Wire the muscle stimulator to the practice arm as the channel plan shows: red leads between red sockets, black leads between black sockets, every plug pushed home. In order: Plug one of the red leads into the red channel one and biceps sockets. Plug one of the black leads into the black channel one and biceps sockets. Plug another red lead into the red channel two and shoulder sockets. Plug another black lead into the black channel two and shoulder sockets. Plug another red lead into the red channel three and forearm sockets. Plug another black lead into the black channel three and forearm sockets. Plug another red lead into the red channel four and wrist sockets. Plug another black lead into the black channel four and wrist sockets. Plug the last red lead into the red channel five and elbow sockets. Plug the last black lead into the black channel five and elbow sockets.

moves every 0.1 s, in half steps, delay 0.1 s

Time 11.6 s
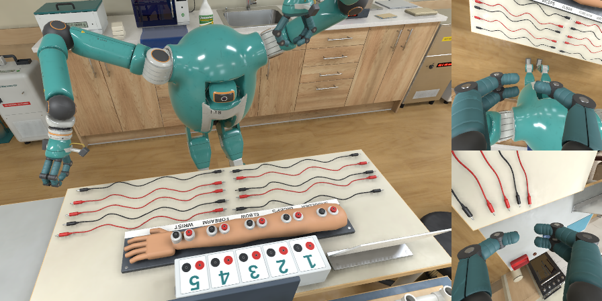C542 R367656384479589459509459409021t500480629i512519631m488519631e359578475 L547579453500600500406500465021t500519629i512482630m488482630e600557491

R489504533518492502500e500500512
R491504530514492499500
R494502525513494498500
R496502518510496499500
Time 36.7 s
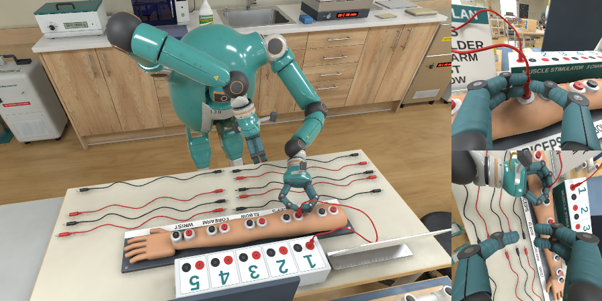C542 R523641395533592477499476403021t500480630i512519631m488518630e436557418 L551670367491520402400498509004t500512630i512493631m488489631e592665490

L502538501
hold
hold
L500526500504500500500
L502516501502500501500
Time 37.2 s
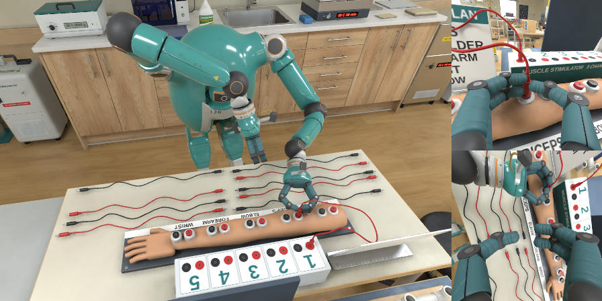C542 R523641395533592477499476403021t500480630i512519631m488518630e436558418 L551670367491519402400498509004t500512630i512493631m488489631e591666490

L502506501
L500498500500498500500
L500496500498500499500
L500496500498500499500e504494500
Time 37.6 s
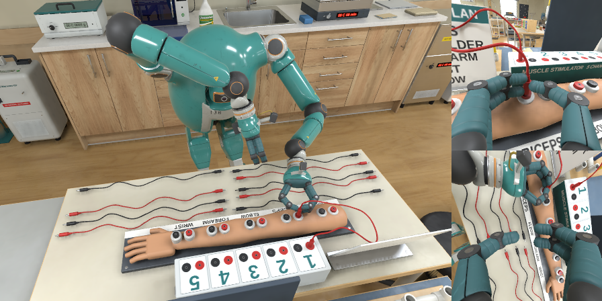C542 R523641394533592477499477403021t500480630i512519631m488518630e435558418 L551670367491519402400498509004t500512630i512493631m488489631e591666490

hold
hold
L500500500
hold
hold
